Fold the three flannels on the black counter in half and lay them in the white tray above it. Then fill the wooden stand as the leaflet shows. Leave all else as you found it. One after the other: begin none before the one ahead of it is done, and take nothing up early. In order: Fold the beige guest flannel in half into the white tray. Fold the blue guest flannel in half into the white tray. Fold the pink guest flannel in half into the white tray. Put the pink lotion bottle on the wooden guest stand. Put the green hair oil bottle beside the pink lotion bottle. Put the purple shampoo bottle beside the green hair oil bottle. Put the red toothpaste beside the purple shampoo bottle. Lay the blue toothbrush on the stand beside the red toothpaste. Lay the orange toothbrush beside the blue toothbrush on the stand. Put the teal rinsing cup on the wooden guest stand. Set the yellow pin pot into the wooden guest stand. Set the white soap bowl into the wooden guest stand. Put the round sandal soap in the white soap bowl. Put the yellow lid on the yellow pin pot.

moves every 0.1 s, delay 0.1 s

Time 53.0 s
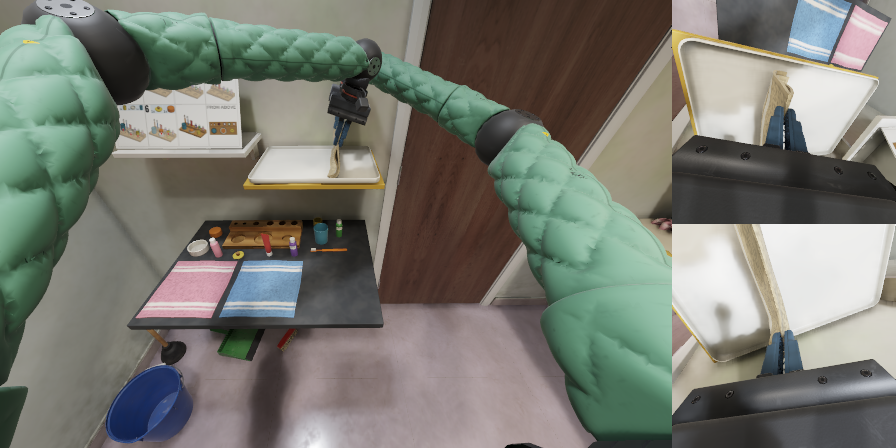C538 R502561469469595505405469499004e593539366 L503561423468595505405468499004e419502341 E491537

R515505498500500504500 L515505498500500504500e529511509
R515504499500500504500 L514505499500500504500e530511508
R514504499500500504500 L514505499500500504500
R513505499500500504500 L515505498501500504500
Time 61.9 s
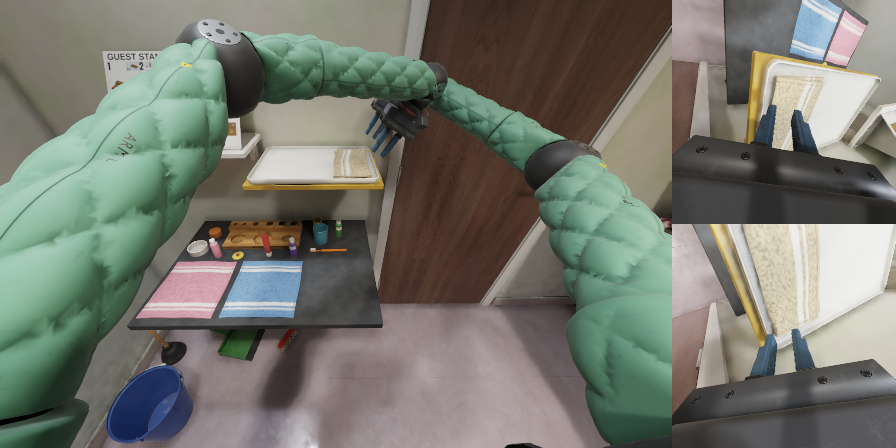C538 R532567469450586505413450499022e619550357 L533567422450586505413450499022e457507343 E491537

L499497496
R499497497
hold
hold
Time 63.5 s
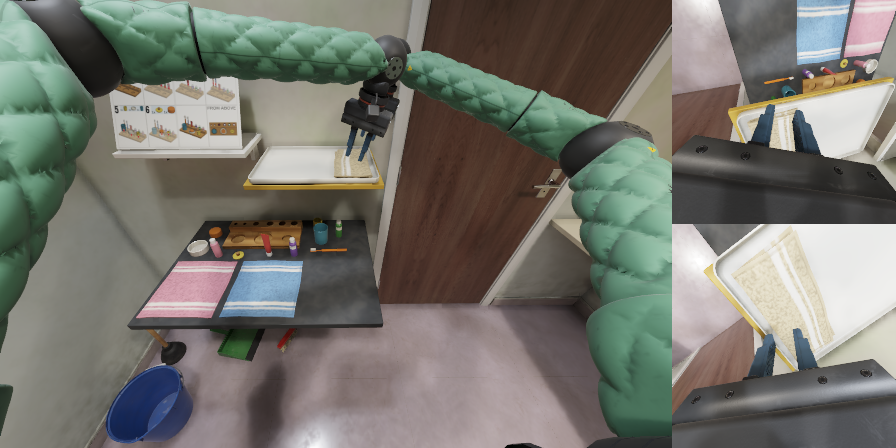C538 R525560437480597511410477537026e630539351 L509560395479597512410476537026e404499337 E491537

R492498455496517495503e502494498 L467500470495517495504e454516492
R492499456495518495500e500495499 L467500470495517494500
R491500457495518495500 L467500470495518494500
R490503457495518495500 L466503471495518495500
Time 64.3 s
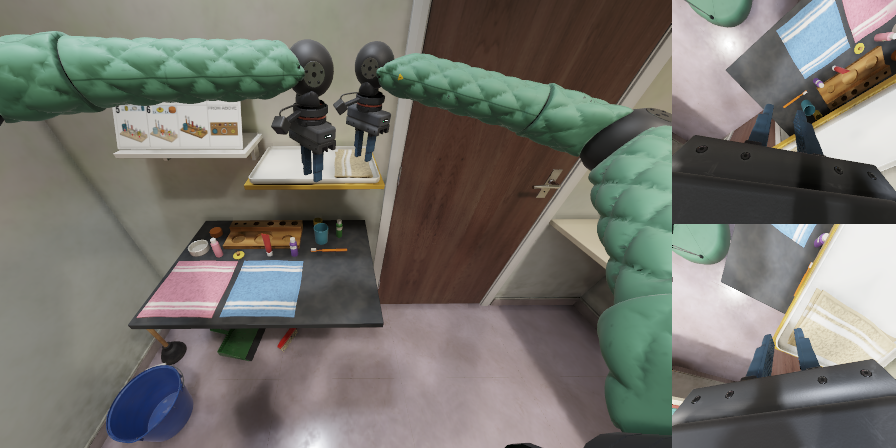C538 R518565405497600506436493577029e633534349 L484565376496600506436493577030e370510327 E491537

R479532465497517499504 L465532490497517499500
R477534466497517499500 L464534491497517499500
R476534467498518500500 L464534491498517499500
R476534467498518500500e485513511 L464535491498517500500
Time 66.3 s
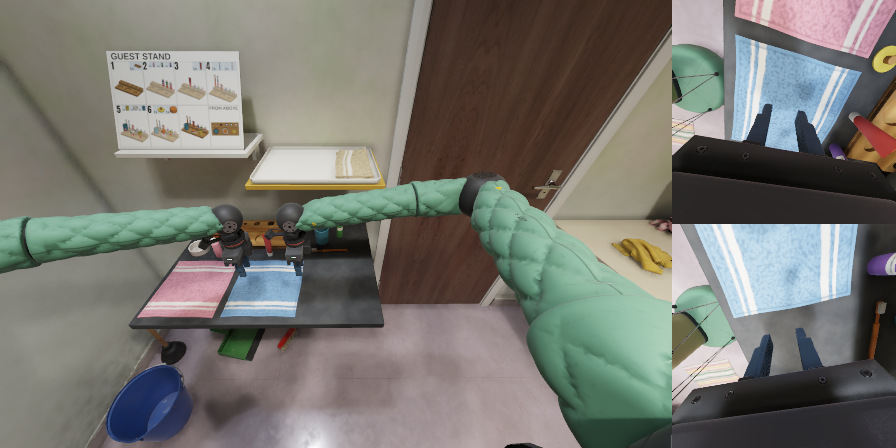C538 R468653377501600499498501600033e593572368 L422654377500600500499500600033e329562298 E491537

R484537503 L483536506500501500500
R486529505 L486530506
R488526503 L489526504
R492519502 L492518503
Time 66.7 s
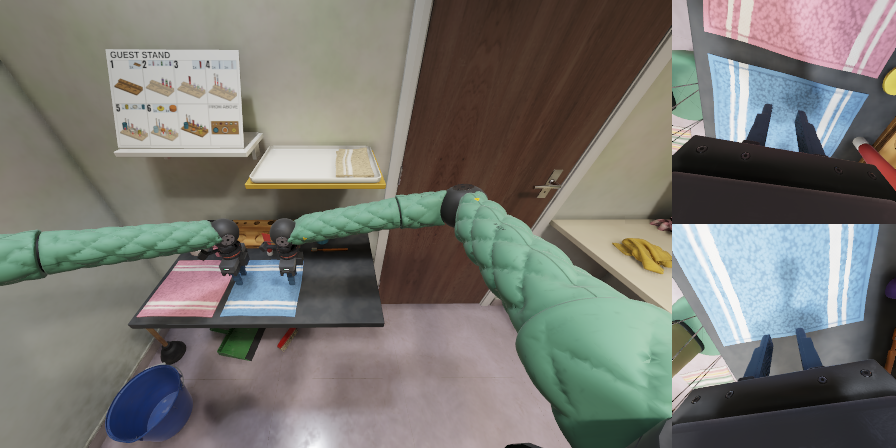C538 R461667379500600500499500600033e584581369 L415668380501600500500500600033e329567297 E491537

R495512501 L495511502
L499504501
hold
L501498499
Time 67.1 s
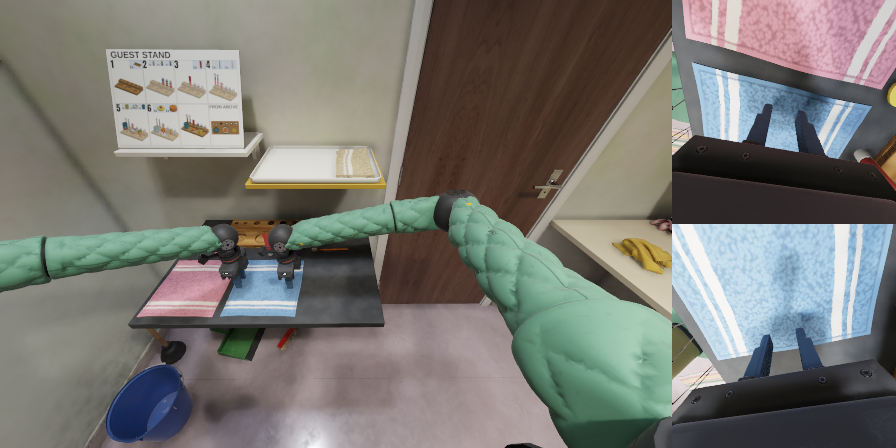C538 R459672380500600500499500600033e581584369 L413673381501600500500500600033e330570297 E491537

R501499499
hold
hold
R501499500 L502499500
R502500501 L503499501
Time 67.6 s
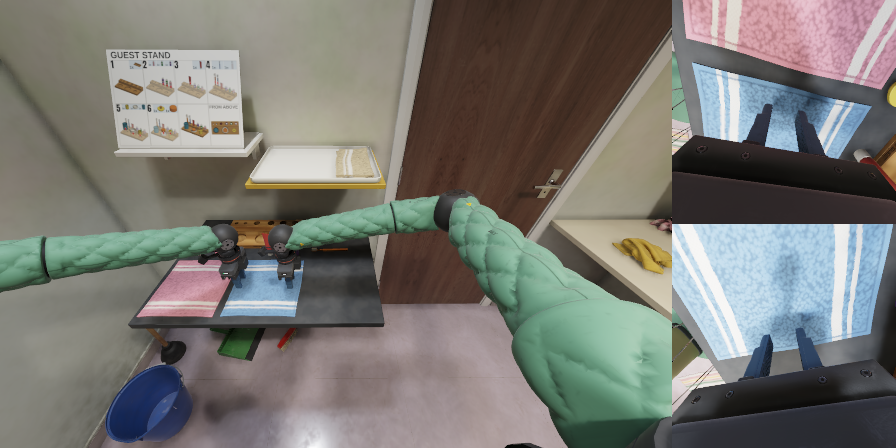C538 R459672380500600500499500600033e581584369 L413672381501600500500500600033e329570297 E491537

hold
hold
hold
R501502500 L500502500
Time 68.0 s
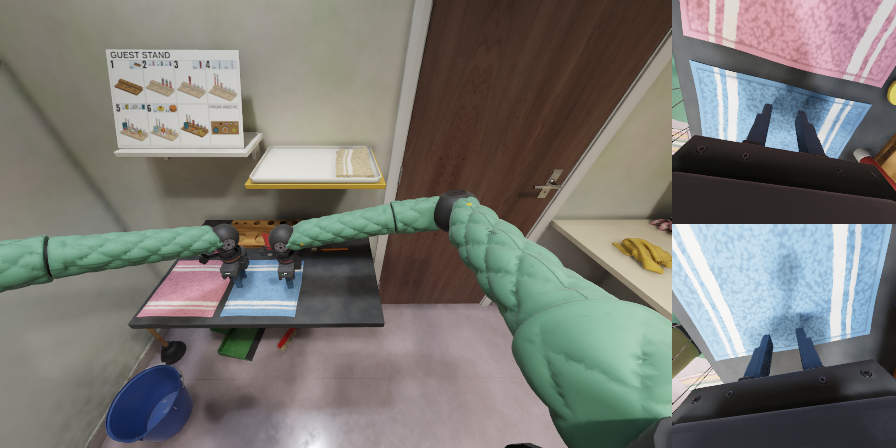C538 R459673381500600500499500600033e581585369 L413673381500600500500500600033e330570297 E491537

R501506501 L500506501
R501509501e494506499 L501509501
R501509500e494506499 L501509500
R501506500e494507499 L501506499
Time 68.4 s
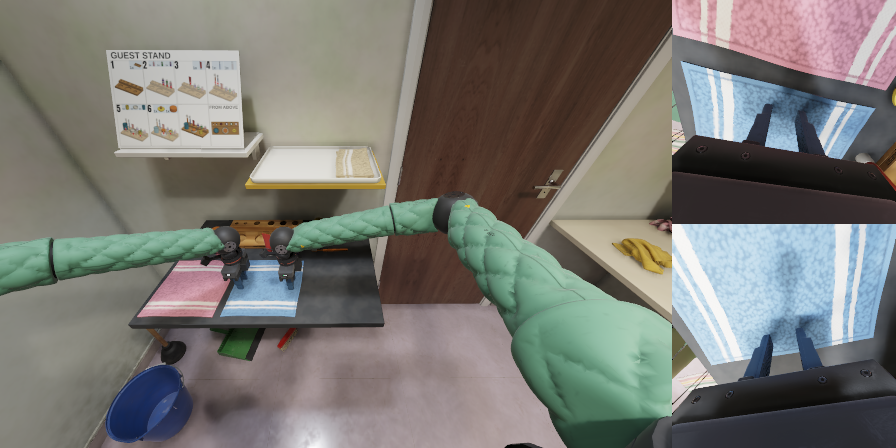C538 R459676381500600500499500600033e580586368 L413676382500600500500500600033e330572298 E491537

R501505499e495507499 L501504499
Re495504500
hold
hold
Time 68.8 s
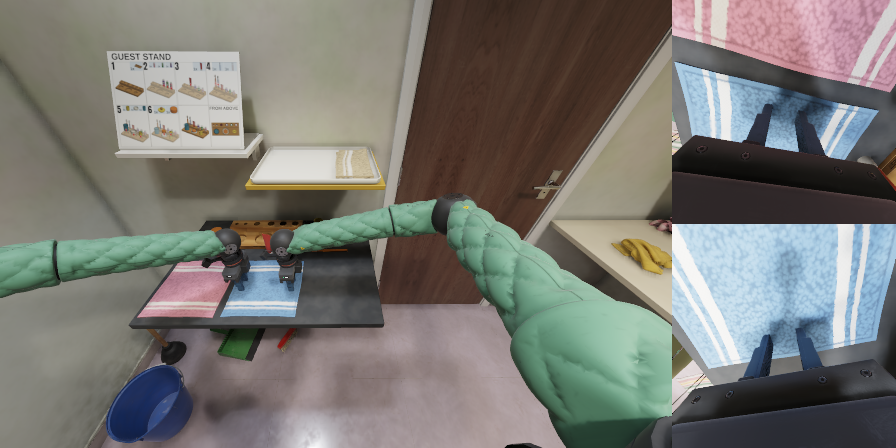C538 R459678382500600500499500600033e580587369 L413678382500600500500500600033e331573299 E491537

R501501499500501500492 L501501499500500500492
hold
R501501499500500500500
hold
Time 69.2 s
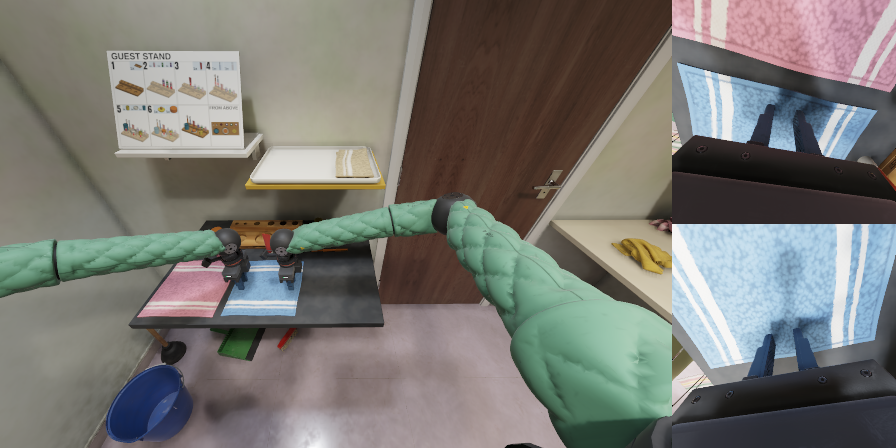C538 R459678382500600500499500600027e579587369 L413678382500600500500500600026e331573299 E491537

hold
R501501499500500500495 L501501499500500500495
hold
R501501499500500500493 L501501499500500500492
hold
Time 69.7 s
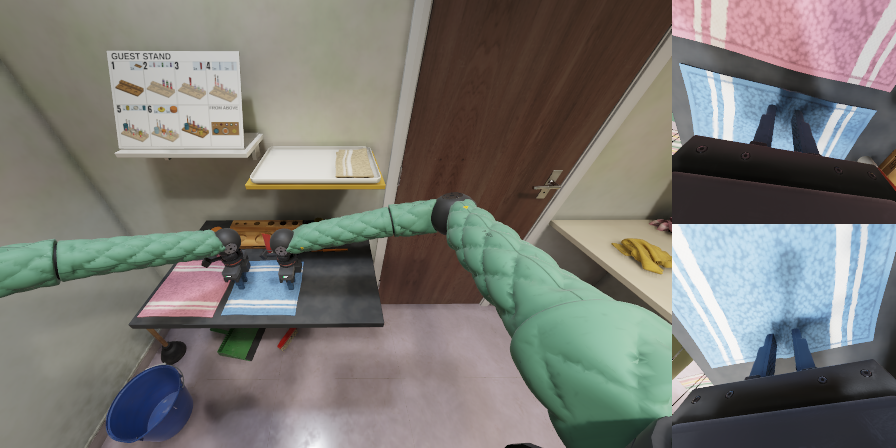C538 R459678382500600500499500600017e579587369 L413678382501600500500500600017e331573299 E491537

R501501499500500500494 L501501499500500501495
hold
hold
hold
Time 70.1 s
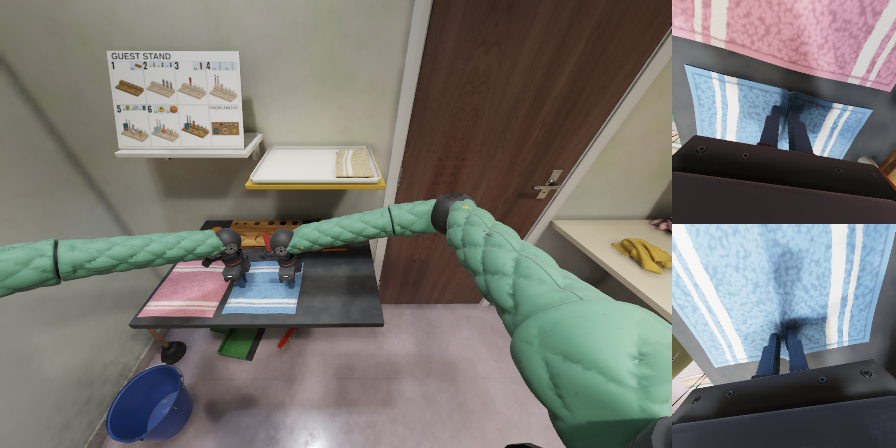C538 R459678382500600500499500600012e579587369 L413678382500600500500500600013e331573299 E491537

R501501499500500500494 L501501499500500500493
R501501499500500500494 L501501499500500500493
hold
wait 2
R501501499500500500490 L501501499500500500490
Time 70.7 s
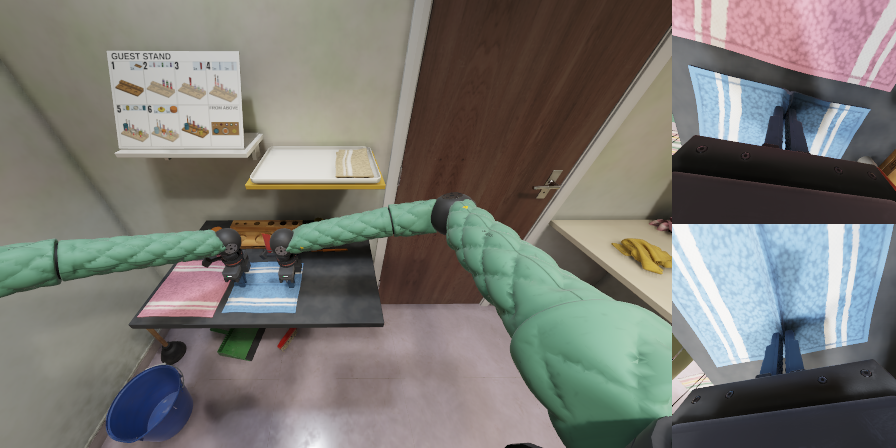C538 R459678382500600500499500600006e579587369 L413678382500600500500500600005e331573299 E491537

hold
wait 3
R502500499 L501499498
R502497499 L501496498
R501493499 L501492498
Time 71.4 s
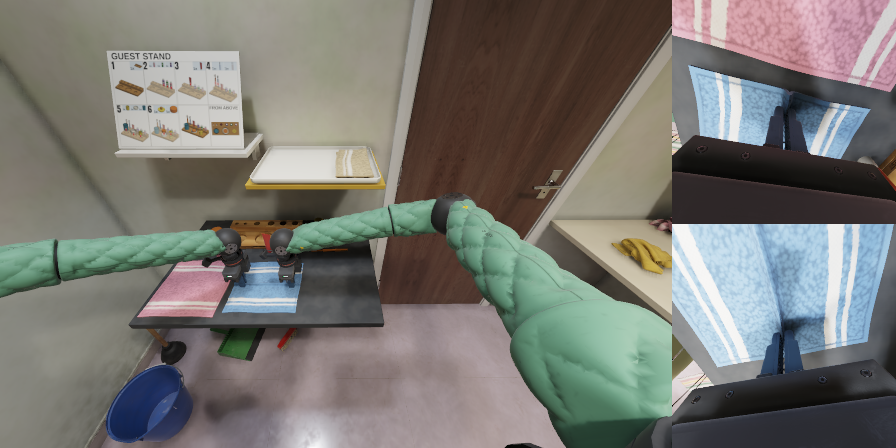C538 R459678382500600500499500600005e579587369 L413678382500600500500500600004e331573299 E491537

R501488499 L501488498
R501484499 L502484498
R502482499 L501482498
R501481499 L501481499e501492503
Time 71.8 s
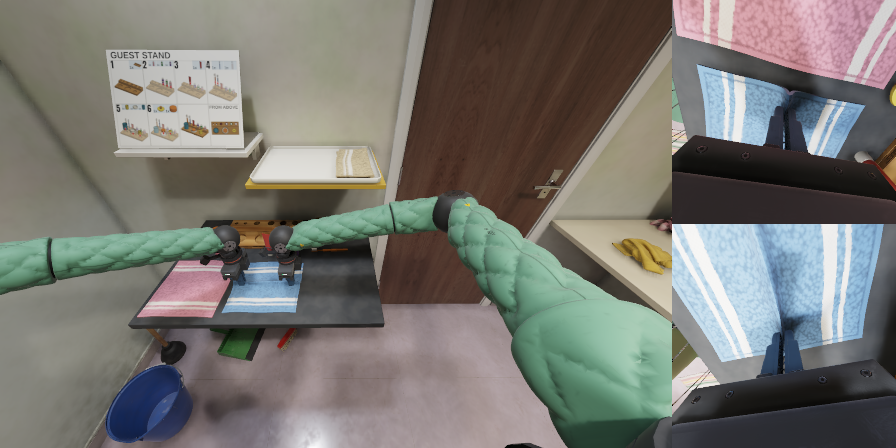C538 R459674381501600500499500600004e580585369 L413674381500600500500500600004e330571298 E491537

R501481500 L501481499
R501480500 L501479499
R501479499 L501479498
R501476499 L501475499
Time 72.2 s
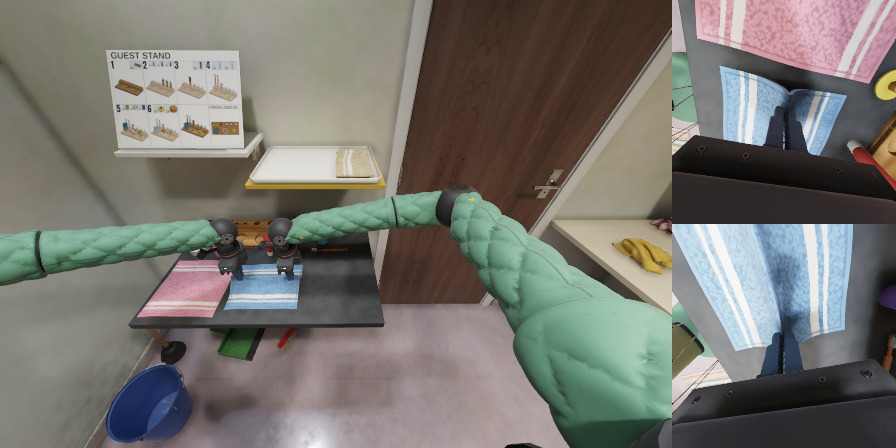C538 R459666382500600500499500600004e581581369 L413666381500600500500500600004e329567297 E491537

R501474499 L501473499
R501473498 L501473498
R501472497 L501473497e500489501
R501470498 L501470498
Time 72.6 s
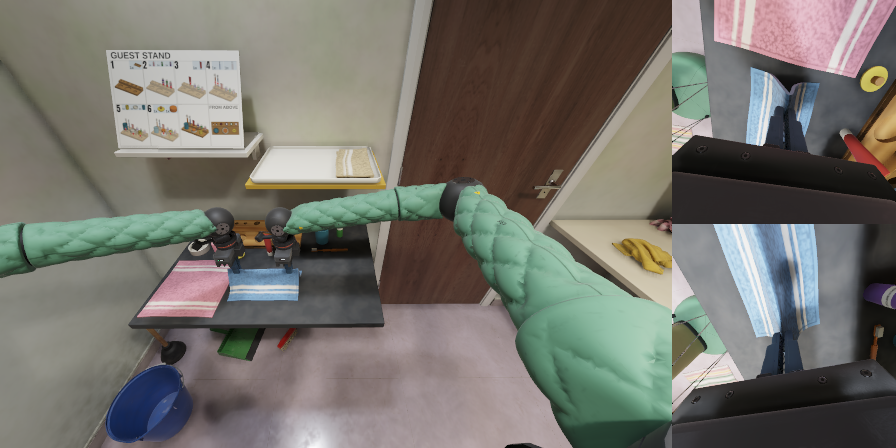C538 R459656381500600500499500600004e583576370 L413656381500600500500500600004e327563295 E491537

R502467497 L503466498
R504463495 L504463495
R505459494 L505459494
R506456492e500492500 L506456492e500484499
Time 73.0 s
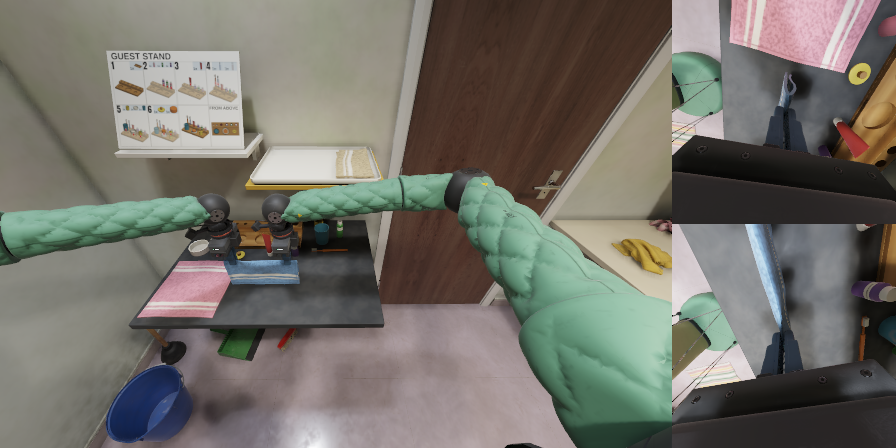C538 R459643380500600500499500600004e584569370 L414643380500600500500500600004e326558293 E491537

R506453492e504476501 L507452492500499500500e500482500
R507453491 L507452492e501482500
R507451492 L506453491e502484501
R507453492 L506453492e502484501
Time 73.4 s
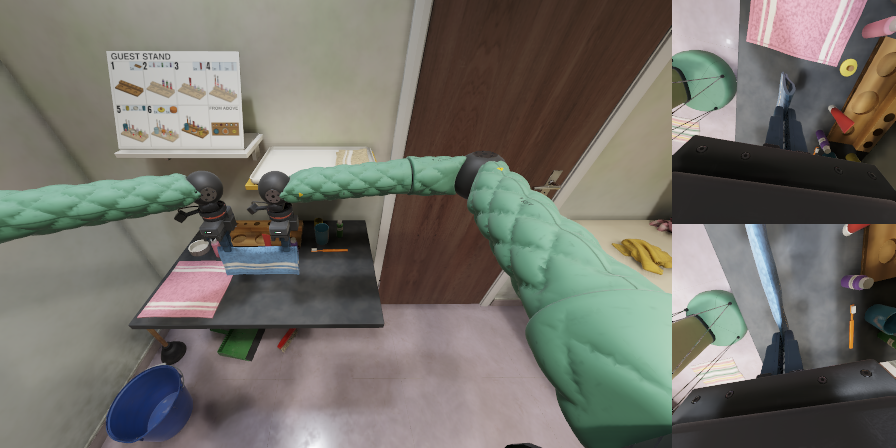C538 R462624377500600500499500600004e587558370 L416624377500600500499500600004e325549291 E491537

R507450494500499500500 L507450493
R508453495500498500500 L509453492499498500500
R508450498500497500500 L510450493500497500500
R509449500500496500500 L511449494500496500500e506479505
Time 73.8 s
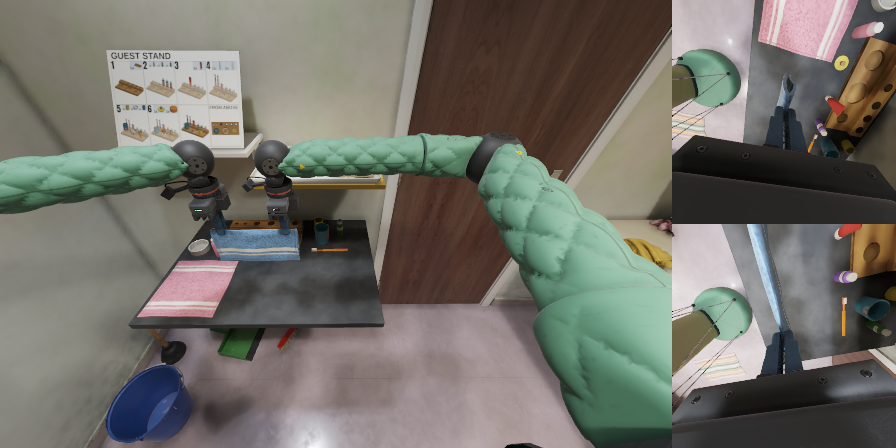C538 R464604375500600500498500600004e590548369 L418604374500600500498500600004e325542289 E491537

R510448502500495500500 L511448494500495500500
R511448503499494500500 L512447494500494500500
R511448504499494500500 L512448494500493500500
R510449504500494500500e501478496 L512449494499494500500e510479508
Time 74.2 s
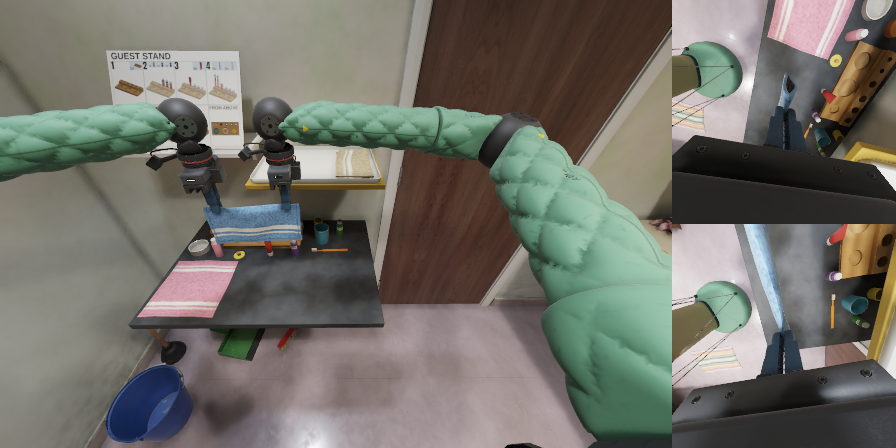C538 R468583376500600500491500600004e593538368 L422583372500600501491499600004e326533290 E491537

R510448504500493499500e501477496 L512449495499494500500e511477508
R510450506500492499500e500480496 L513450495500492500500e512478509
R510456509500491500500 L513455496500491500500e512481510
R510464515500489500500 L515463499500489500500
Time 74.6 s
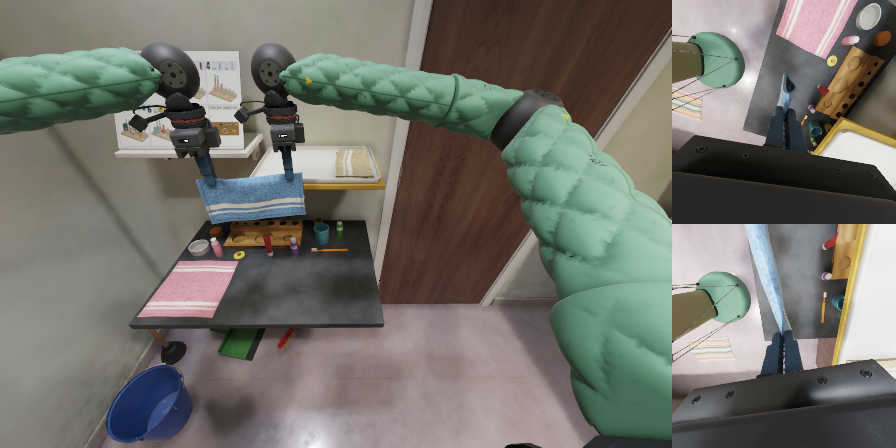C538 R472560379501600500480500598004e595526365 L427560370500600500480500598004e330521291 E491537

R509470521500487500500e497485497 L516470501500487500500
R508477526500484500500e496479495 L517477503500484500500
R507481529501483500500 L518481505500483500500
R506484531501482500500 L519484505500482500500
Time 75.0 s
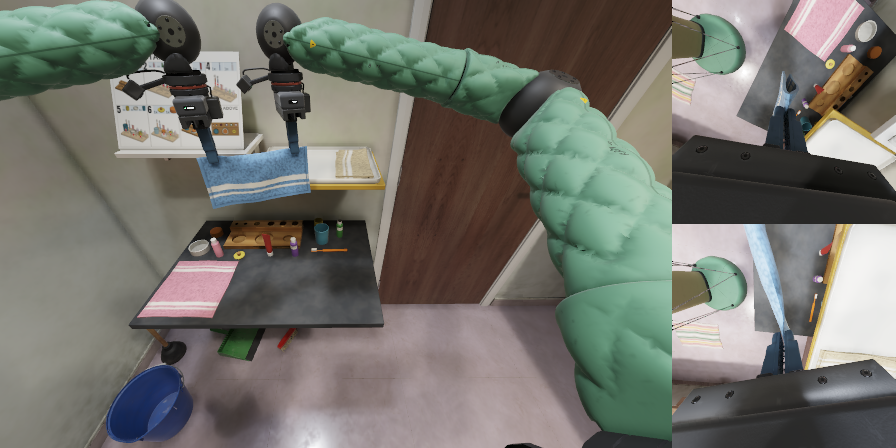C538 R475550387501600499463501593004e596520363 L432550371501600500464500593004e334516294 E491537

R504487531501482500500e490495501 L519487507501482500500
R503489534502482500500e488487499 L517489512502482500500
R501491536502482500500e485492502 L518492514502482500500e519489517
R498495538502482501500 L518495518502482500500e520491519
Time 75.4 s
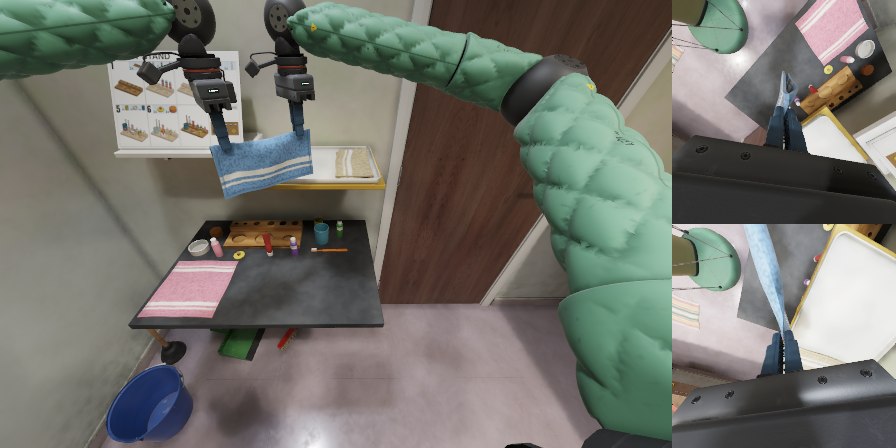C538 R476545401501600500441500581004e593515362 L440545374500600501441499581004e340510299 E491537

R497499539503483501500 L518498521502483501500e522493521
R496501541503483501500 L517500523502483501500e522495521
R496500541503482501500 L517499523502482501500
R495500540502482502500 L516499523503482501500
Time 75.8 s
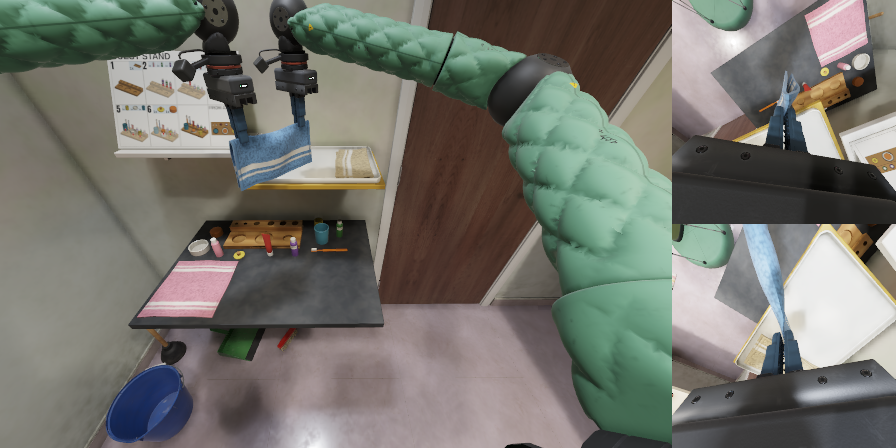C538 R474544418499600503422497563004e587516364 L446544383499600503423497563004e348505305 E491537

R494501539503483502500 L516500524503482502500
R492502540503483503500 L516501527503482503500
R490502541503482503500 L516502530503483503500e533495526
R489504541503483504500 L515504532503483503500e534496526
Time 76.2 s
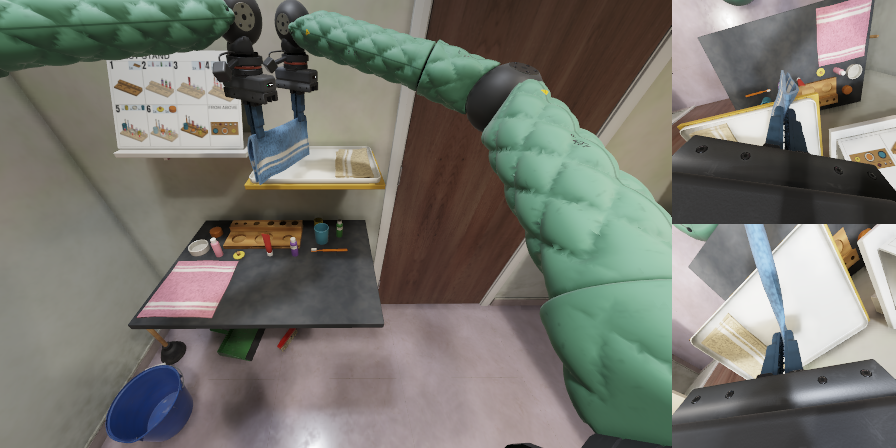C538 R471545436495600505409494541004e578519366 L453545394495600505409493541004e357502312 E491537

R488506541503483504500 L515504534503483504500e537498527
R489508541503484505500 L514508535502484505500e539501529
R489510540502485505500 L513510535502485505500e540504529
R490512536502487505500 L511511533502487505500e538506527
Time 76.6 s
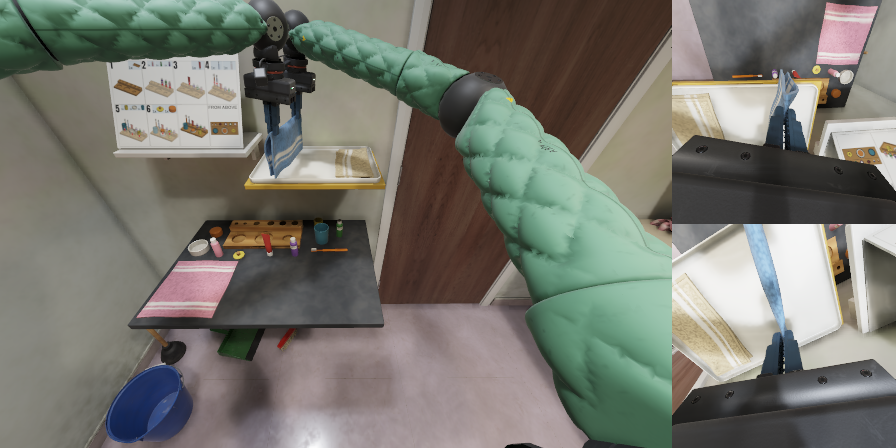C538 R466547454488599506402487518004e566523368 L458548409488599506402487517004e371499320 E491537

R491513531502488505500 L509511529502489505500
R494509521502492504500 L506508520502492504500
R496506512501495503500 L504505512501495503500
R499501504 L502501504
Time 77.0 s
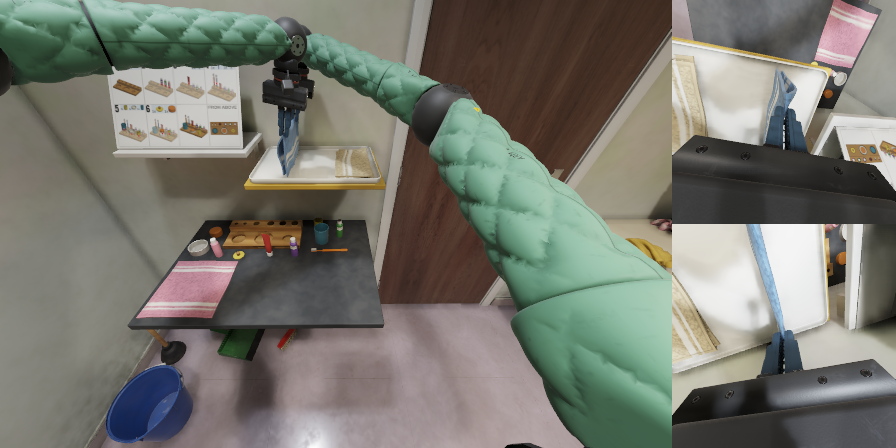C538 R462553467481598504402481501004e554527368 L462553421480598505402480501004e382499327 E491537

hold
R500498498501500500500
R500499498
hold
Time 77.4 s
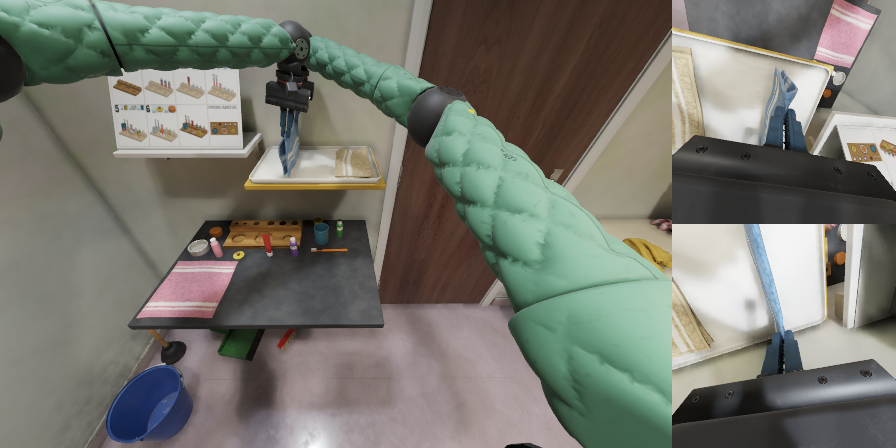C538 R462554469480598505402480499004e552528369 L462553423479598505402479500004e384500329 E491537

hold
hold
hold
hold
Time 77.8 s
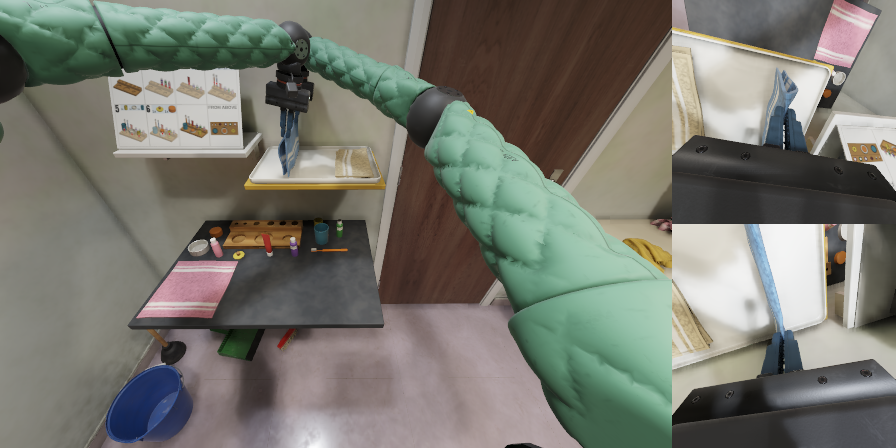C538 R462554469480598505402480499004e552528369 L462554423479598505402479500004e384500329 E491537

hold
hold
hold
R502500498 L502501499
R503502498500499501500 L503503499500499501500
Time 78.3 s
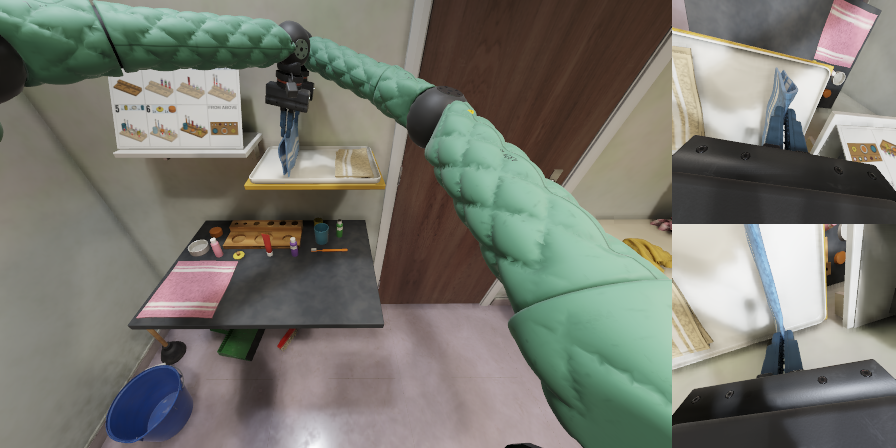C538 R462554469480598505402480499004e552528369 L462554423479598505402479500004e384500329 E491537

R505505499500499502500 L505506498500499502500
R508508499500500503500 L508507498500500503500
R511510498500500504500 L511509499500500504500
R513510498500500506500 L513509499501500505500
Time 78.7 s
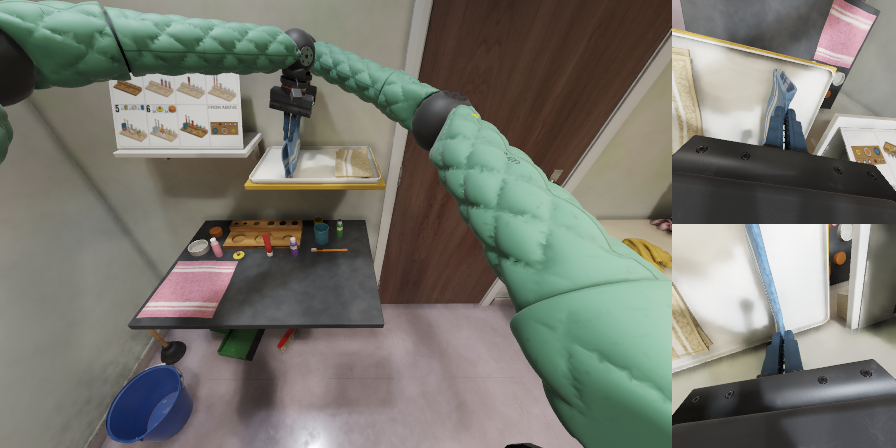C538 R464557469477597505403477499004e556530369 L464557423476597505403476500004e386500330 E491537

R515508499500500506500 L515508499501500506500e524505513
R516506499500500506500 L516506499500500506500e527504513
R516505498500500506500 L516505498500500505500e527505513
R516505498500500505500 L516505498500500505500
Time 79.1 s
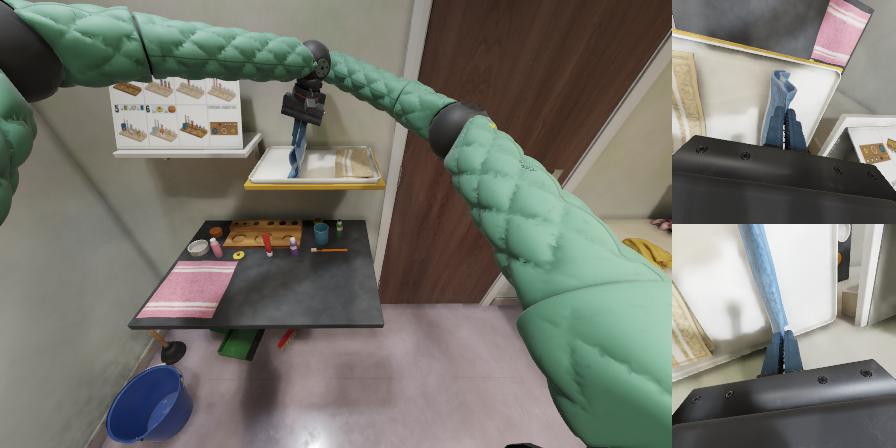C538 R469561469469595505405469499004e566535370 L470561423469595505405469499004e393500333 E491537

R516504498500500505500 L516504498500500505500
R516504499500500505500 L516505499500500504500
R515505499500499504500 L515505499500500504500
R515506499500499504500 L515506499500500504500
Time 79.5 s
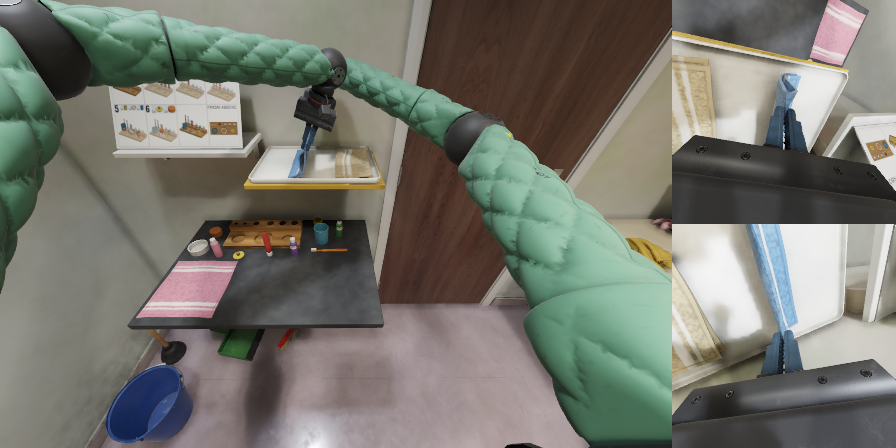C538 R476563469463593505407463499004e575539370 L477563423463593505407463500004e400499336 E491537

R513507498500500504500 L514507498500500504500
R514508498500500504500 L513509498500500504500e525509511
R512509498500500504500 L513510498500500504500
R513510499500500504500 L513510498501500504500
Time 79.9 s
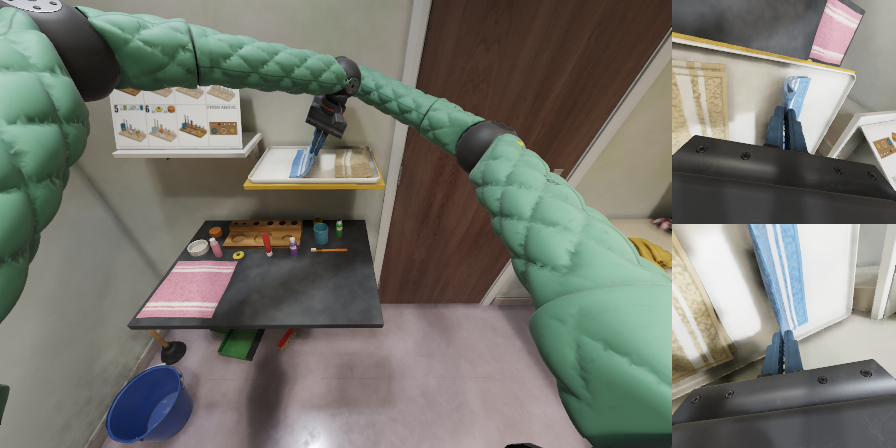C538 R482567469458591505409458499004e583544369 L483567423457590505410457500004e408500338 E491537

R512511498500500504500 L512511498500500504500
R511511498500500504500 L510511499500500503500
R511512499500500503500 L510512499500500503500
R509512499500500503500 L509512498500500503500
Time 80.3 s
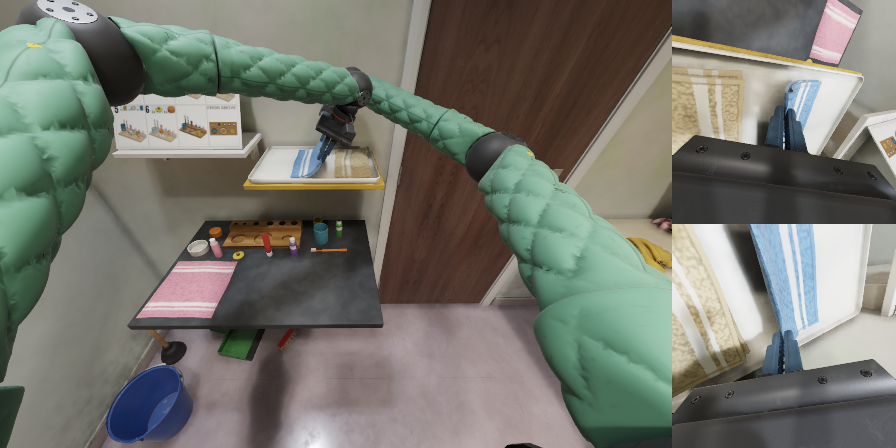C538 R488573469453588505412453499004e590549368 L488572423453588505412453500004e414502341 E491537

R509513498500500503500 L510513498500500502500
R509513498 L509513498501500502500e520514509
R508511498 L508512498e518514508
R506510498 L506510498e515515508
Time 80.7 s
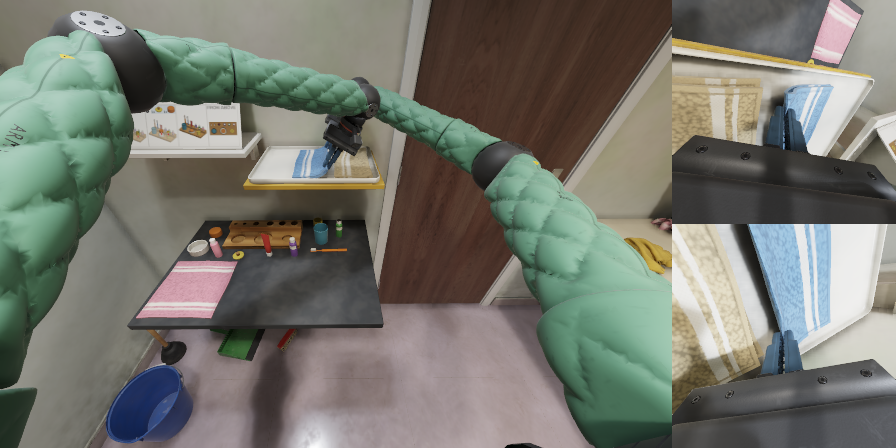C538 R492579469450587505413450499004e595554367 L492579423450586505414450499004e420505342 E491537

R504507498 L503508498e512515508
R501504499 L501504499
L500501499
hold
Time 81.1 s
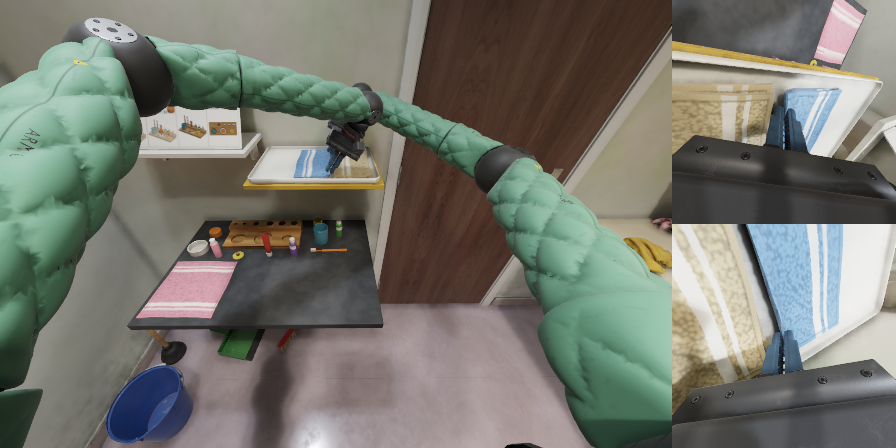C538 R493582469450587504413450499004e597556366 L494582423450586505413450499004e422506344 E491537

hold
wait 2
R499498498 L498498498
R498497497 L497498497
hold
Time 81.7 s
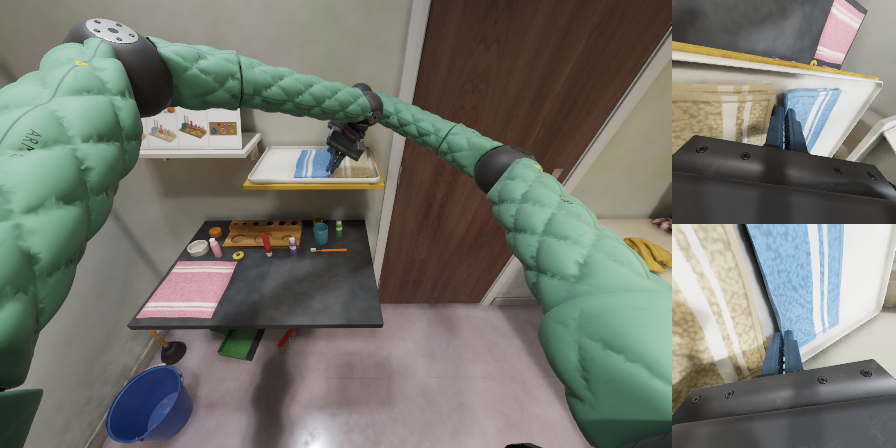C538 R493582469450587504413450499004e597556366 L494582423450586505414450499004e422507344 E491537

hold
hold
R499498499500500500510 L499499499499500500510
hold
hold
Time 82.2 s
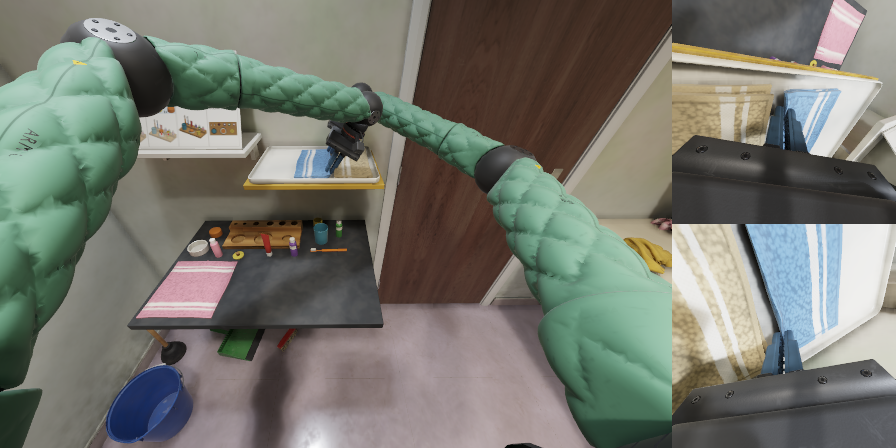C538 R493582469450587504413450499004e597556366 L494582423450586505413450500004e421507344 E491537

L499498498
hold
R501495498 L501495498
R503492498 L503492498
